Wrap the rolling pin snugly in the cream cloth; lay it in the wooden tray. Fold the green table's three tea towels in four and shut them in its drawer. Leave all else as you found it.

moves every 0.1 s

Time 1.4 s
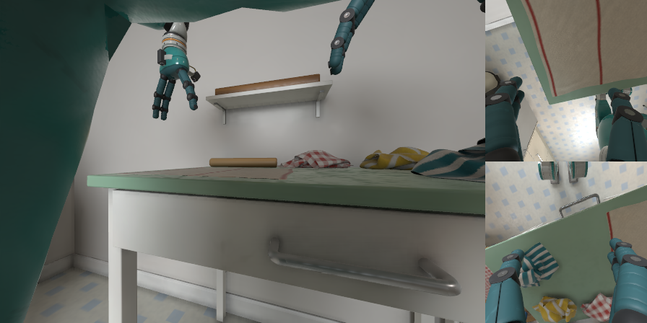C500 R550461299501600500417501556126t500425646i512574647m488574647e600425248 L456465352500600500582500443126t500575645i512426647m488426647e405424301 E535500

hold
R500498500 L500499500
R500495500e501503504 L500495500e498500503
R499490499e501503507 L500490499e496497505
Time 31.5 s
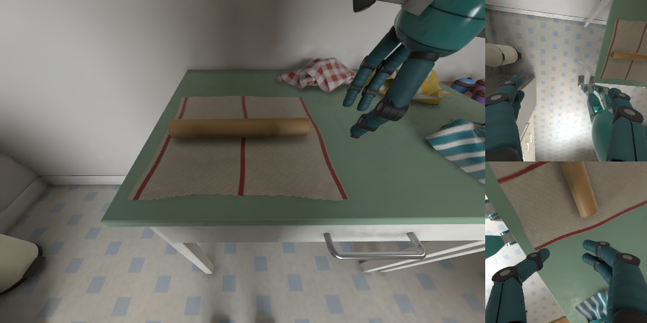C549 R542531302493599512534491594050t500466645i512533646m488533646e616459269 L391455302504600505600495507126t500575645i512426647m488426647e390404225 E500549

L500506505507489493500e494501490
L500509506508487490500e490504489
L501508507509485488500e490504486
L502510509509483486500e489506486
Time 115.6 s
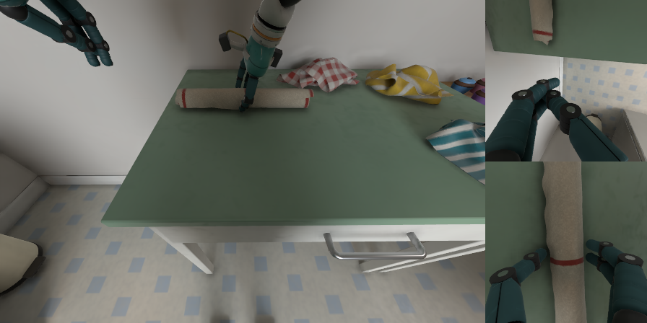C549 R498550354472592528498470595065t500459646i512540647m488540647e565467290 L437521322500594534502534406000t500471638i512482651m488483651e384437260 E500549

Rt500498500m500502500
Ri500499500
hold
Lt500498497
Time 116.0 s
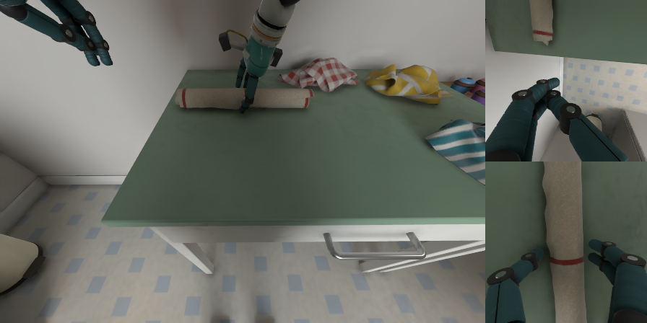C549 R499550354472592528498470595069t500457646i512542647m488542647e565467290 L437521322500594534502534406000t500471638i512482651m488483651e384437260 E500549

Lt500497498
hold
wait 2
Lt500499499
R500499501 Lt500498498
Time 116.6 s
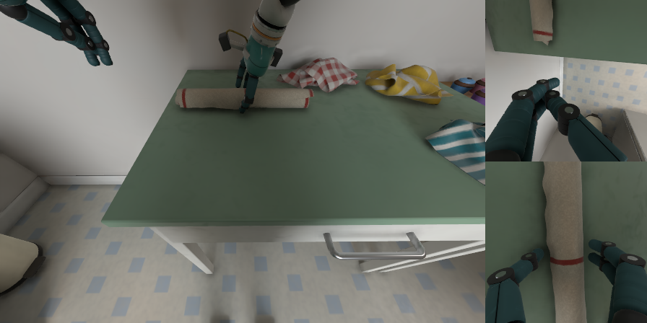C549 R499550354472592528498470595069t500457646i512542647m488542647e565467290 L437521322500594534502534406000t500471638i512482651m488483651e384437260 E500549

Lt500499498
Lt500497498
Lt500497498
hold
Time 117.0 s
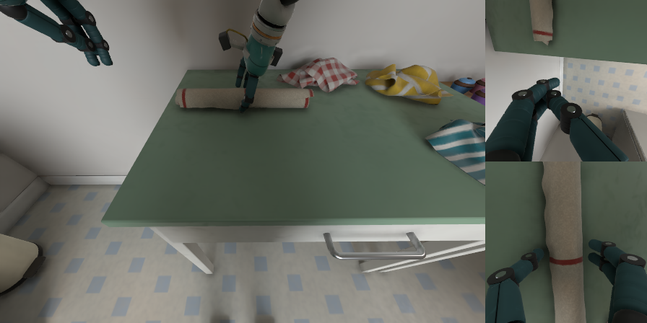C549 R499550354472592528498470595069t500457646i512542647m488542647e565467290 L437521322500594534502534406000t500471638i512482651m488483651e384437260 E500549

R500501500499500499500
R499502501496501497500
R498503501494502495500 Lt500497497
R497503501493501494500 Lt500497498
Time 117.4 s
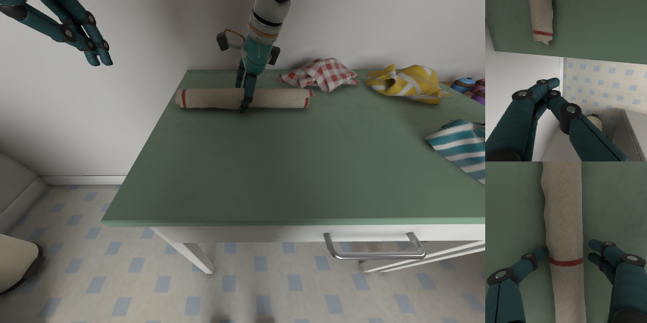C549 R498551354476594523498475597069t500457646i512542647m488542647e560468290 L437521322499594534502534406000t500471638i512482651m488483651e384437260 E500549

R497503502492501494500 Lt500497497
R497504502492501494500 Lt500497498
R498504501494501494500
R499502500497501497500
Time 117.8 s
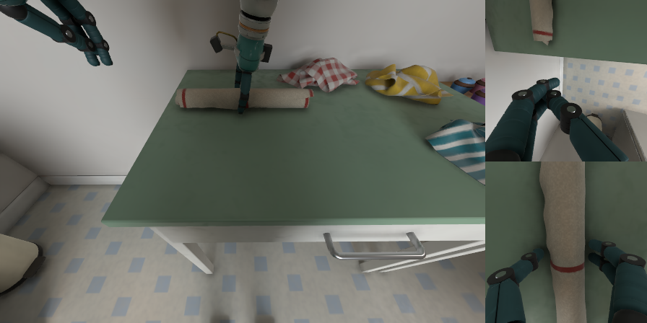C549 R497552355485598513498487599068t500457646i512542647m488542647e546473288 L437521322499594534502534406000t500471638i512482651m488483651e384437260 E500549

hold
hold
Rt500505500i500494500m500494500
Rt500512500i500488500m500488500
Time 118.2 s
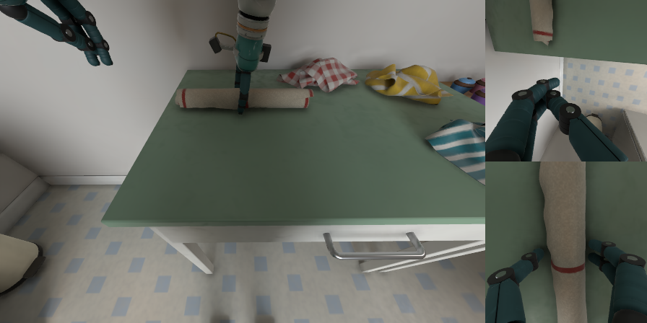C549 R497552355485598512498487599067t500458646i512541647m488541647e545473288 L437520322499594534502534406000t500471638i512482651m488483651e384437260 E500549

Ri500488500m500488500
Rt500512500i500488500m500488500
Rt500506500i500495500m500495500
Rt500511497i500491498m500492498
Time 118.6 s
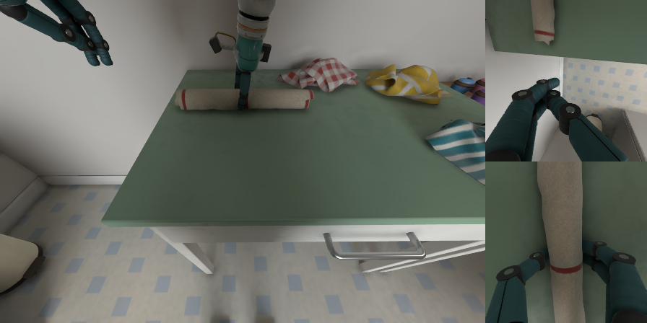C549 R497552355485598513498487599042t500470646i512529647m488529647e545473288 L437521322500594534502534406000t500471638i512482651m488483651e384437260 E500549

Rt500520494i500484496m500485496
Rt500525491i500480494m500481494
Lt500498497
Lt500497497
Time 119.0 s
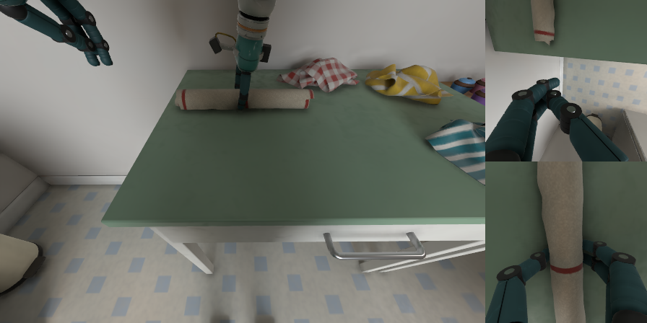C549 R497552355485598512498487599040t500472645i512529647m488528646e545473288 L437521322500594534502534406000t500471638i512482651m488483651e384437260 E500549

Lt500497498
Lt500496498
Rm500481495 Lt500497497
Lt500497498
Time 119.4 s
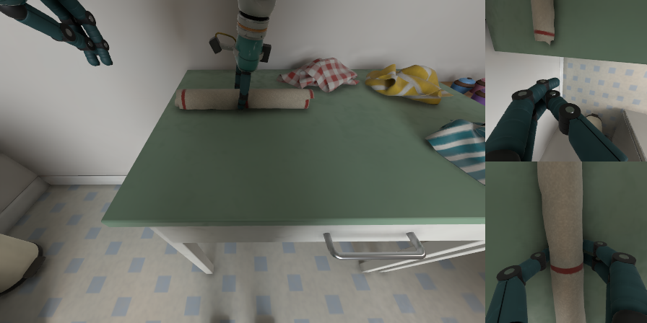C549 R497552355485598513498487599040t500472645i512529647m488529647e545473288 L437520322500594534502534406000t500471638i512482651m488483651e384437260 E500549

R500498500 Lt500498498
R500496499 Lt500497498
R500494499
R500493499
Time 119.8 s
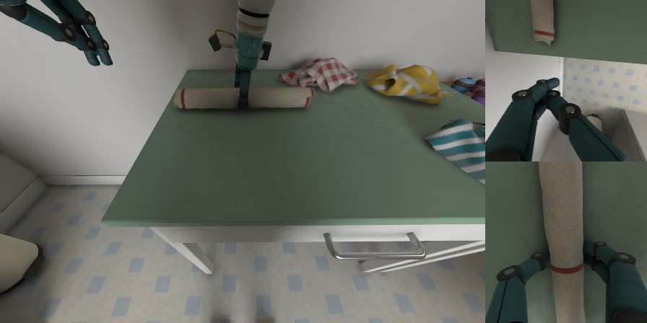C549 R497551354485598512498487599040t500472645i512530647m488529647e547472288 L437520322500594534502534406000t500471638i512482651m488483651e384437260 E500549

R501493499
R500493499 Lt500498498
R501490499
R501486496 Lt500497498
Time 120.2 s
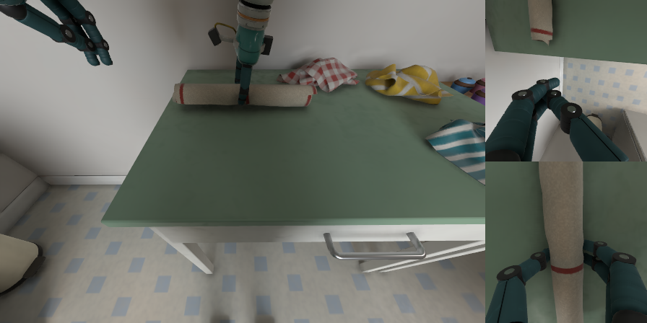C549 R498548354486598513498487599041t500472645i512530647m488529647e549469289 L437520322500594534502534406000t500471638i512482651m488483651e384437260 E500549

R502483495e511482503 Lt500497497
R502483494e511482503 Lt500497498
R503483494e512484502
R503484493499500500500e512486502
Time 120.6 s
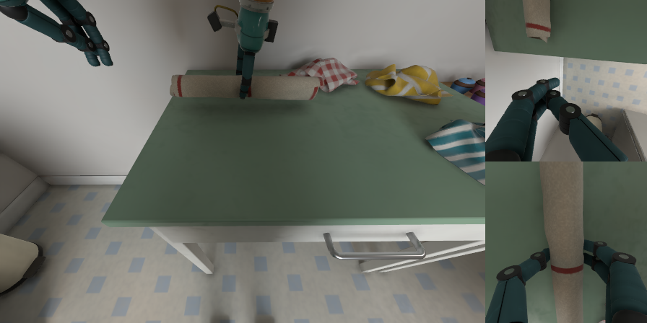C549 R499541351486598512498487599041t500472645i512530647m488529647e555463290 L437521322500594534502534406000t500471638i512482651m488483651e384437260 E500549

R502486496e508488501
Lt500498498
R500497500
Lt500497498
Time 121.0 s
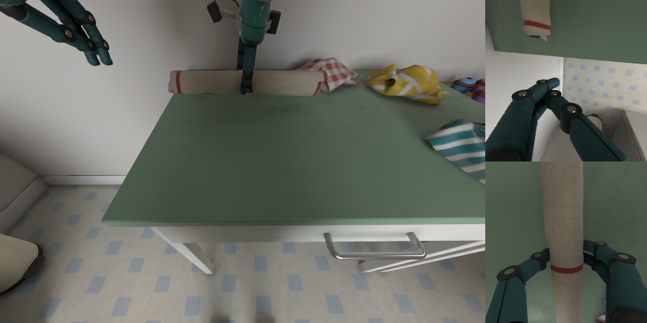C549 R499539350486598512498488599041t500472645i512530647m488529647e557460290 L437520322500594534502534406000t500471638i512482651m488483651e384437260 E500549

hold
hold
Lt500499499
Lt500498498
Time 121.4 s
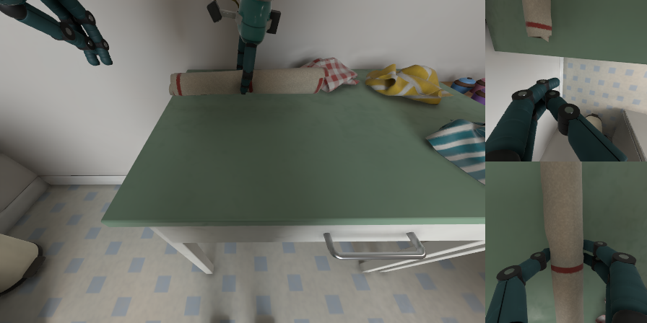C549 R499539350486598512498488599041t500472645i512530647m488529647e557460290 L437520322500594534502534406000t500471638i512482651m488483651e384437260 E500549

Lt500498499
Lt500497498
hold
Lt500499498
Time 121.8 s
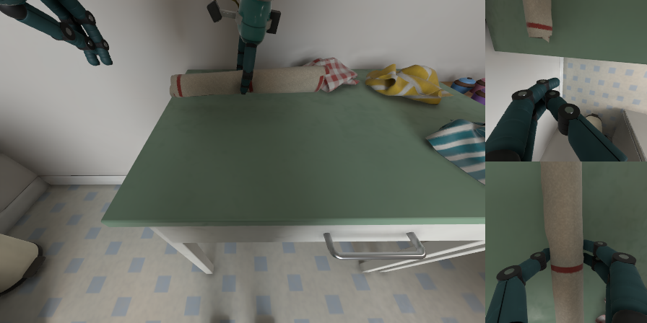C549 R499539350486598512498488599041t500472645i512530647m488529647e557460291 L437520322500594534502534406000t500471638i512482651m488483651e384437260 E500549

Lt500499499
Lt500498498
Lt500497498i500503500
Lt500496498
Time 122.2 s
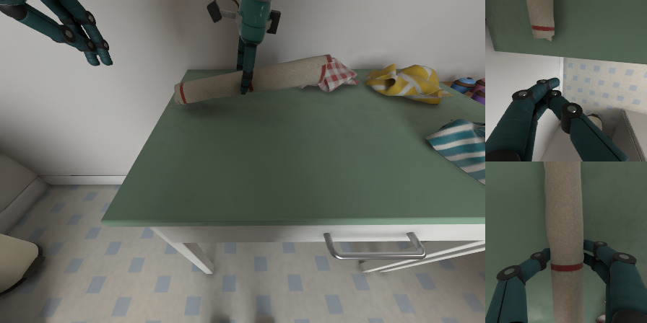C549 R499539350486598512498488599041t500472645i512530647m488529647e557460290 L437520322500594534502534406000t500471638i512482651m488483651e384437260 E500549

hold
Lt500497498
Lt500499499
hold
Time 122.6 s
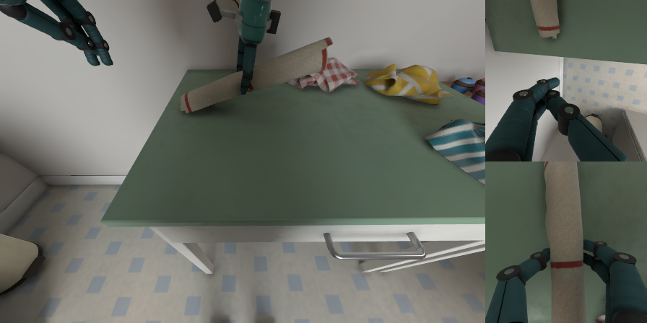C549 R499539350486598512498488599041t500472645i512530647m488529647e557460291 L437520322500594534502534406000t500471639i512482651m488483651e384437260 E500549

hold
Lt500497497
Lt500496498
hold
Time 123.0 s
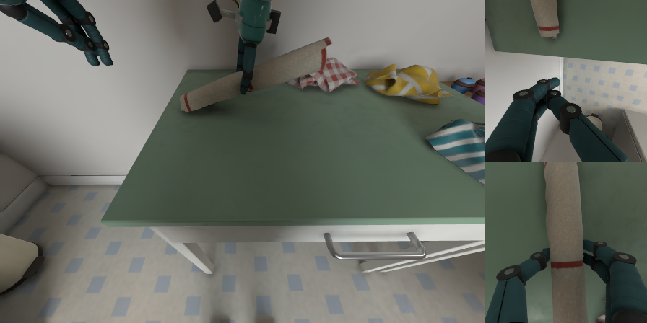C549 R499539350486598512498488599041t500472645i512530647m488529647e557460290 L437520322500594534502534406000t500471639i512482651m488483651e384437260 E500549

hold
Lt500499499
Lt500498498
Lt500497498
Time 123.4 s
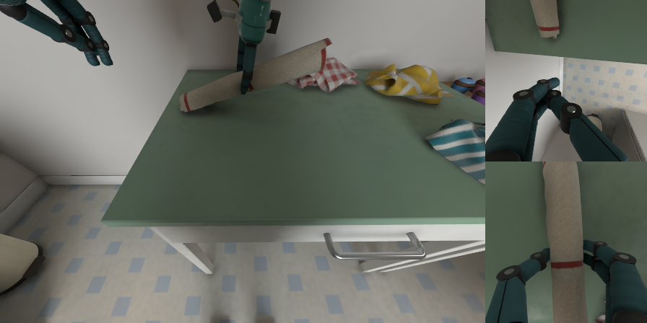C549 R499539350486598512498488599041t500472645i512530647m488529647e557460290 L437520322500594534502534406000t500471638i512482651m488483651e384437260 E500549

hold
hold
Lt500498498
hold
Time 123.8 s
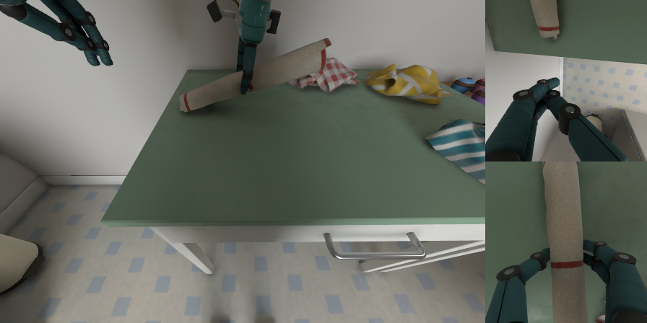C549 R499539350486598512498488599040t500472645i512530647m488529647e557460290 L437520322500594534502534406000t500471639i512482651m488483651e384437260 E500549

hold
Lt500496498i500503499
hold
hold
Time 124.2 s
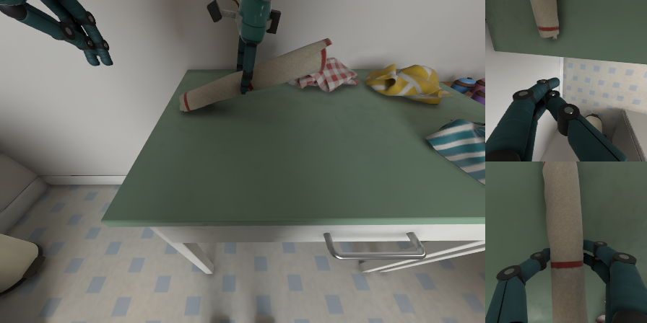C549 R499539350486598512498488599040t500472645i512530647m488528647e557460290 L437520322500594534502534406000t500471639i512482651m488483651e384437260 E500549

Lt500498498
R501496500
R504487498501500500500 Lt500497497
R506478495
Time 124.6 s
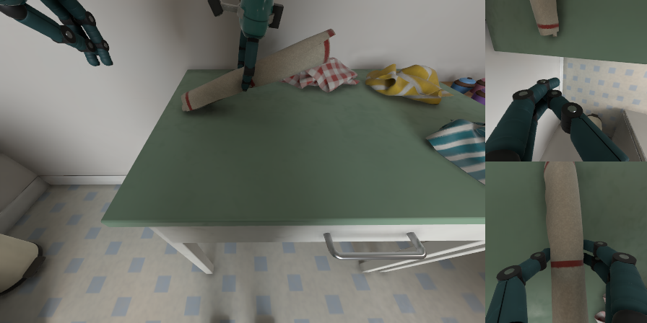C549 R500535349486598513498487599040t500472645i512530647m488528647e558458291 L437520322500594534502534406000t500471638i512482651m488483651e384437260 E500549

R507474494501500500500 Lt500496498
R507475493501500500500
R507474494501500500500
R507474495501500500500 Lt500497497
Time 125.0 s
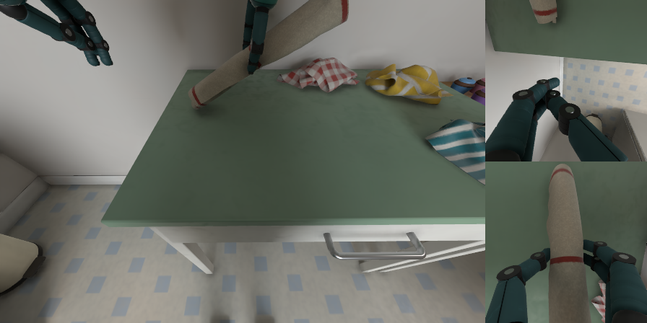C549 R504525347486598514498485599040t500472645i512530647m488528647e565450290 L437520322500594534502534406000t500471639i512482651m488483651e384437260 E500549

R507474495501500500500e512479496 Lt500498499
R506473494501500500500 Lt500497498
R505467496501500500500
R505462498 Lt500498498
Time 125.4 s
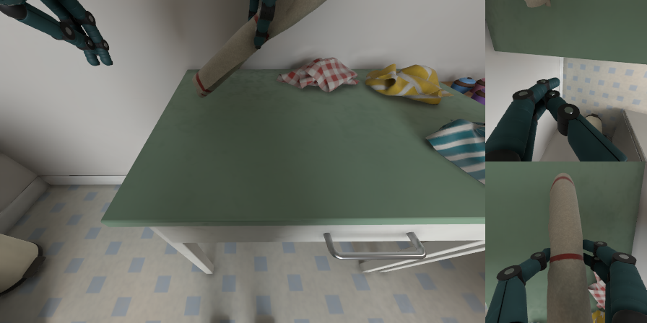C549 R506512345486598516498483599039t500472645i512530647m488527646e570441288 L437520322500594534502534406000t500471639i512482651m488483651e384437260 E500549

R505459499501500501500
R504460498
R504460498501500500500e504478493 Lt500496498
R505459498e502477492
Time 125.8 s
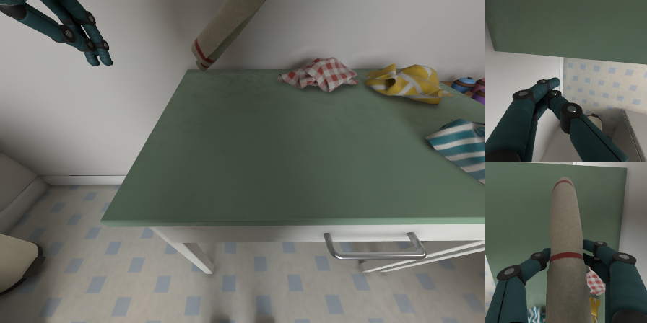C549 R508498344486597517498482598039t500472645i512530647m488527646e573433286 L437520322500594534502534406000t500471638i512482651m488483651e384437260 E500549

R505459499501500500500
R504459499 Lt500497498
R505460498501500500500 Lt500498498
R504460499
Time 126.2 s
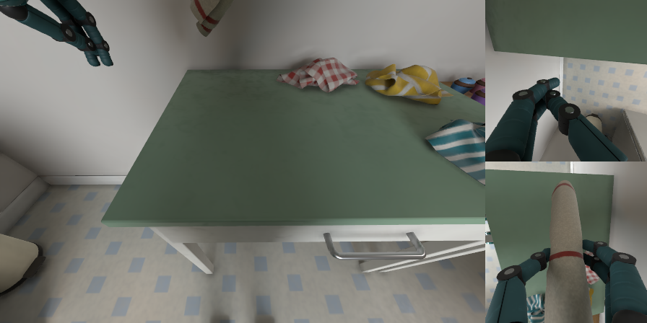C549 R511479344486597519498481598039t500472645i512530647m488527646e574425283 L437521322500594534502534406000t500471639i512482651m488483651e384437260 E500549

R503465501
R502469504501500500500e493487495 Lt500496498
R502472505e492488496
R502471506e491490496
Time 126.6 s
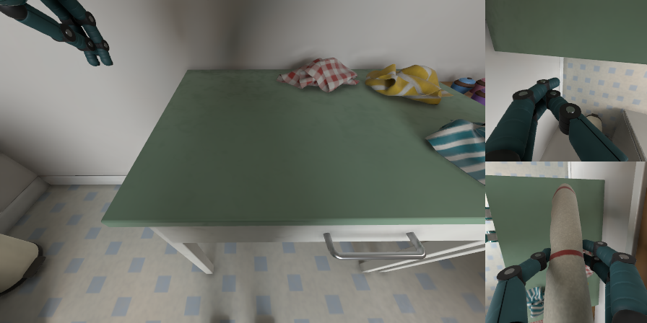C549 R512466346486597519498480598039t500472645i512530647m488526646e572420281 L437521322499594534502534406000t500471639i512482651m488483651e384437260 E500549

R502472505 Lt500497498
R502470505501500500500 Lt500499498
R501471505 Lt500498498
R501474505
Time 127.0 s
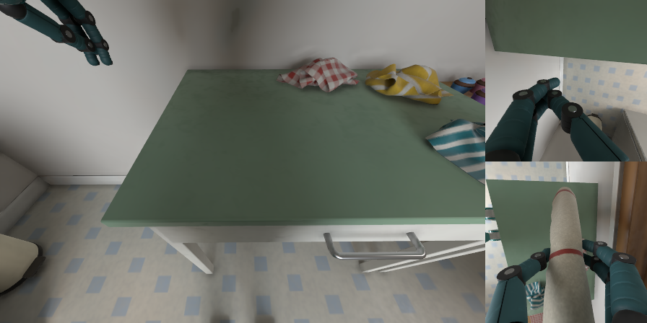C549 R512453348486597520498479598039t500472645i512530647m488526646e566417280 L437520322499594534502534406000t500471638i512482651m488483651e384437260 E500549

R501485503 Lt500496498
hold
hold
R500498500 Lt500498498
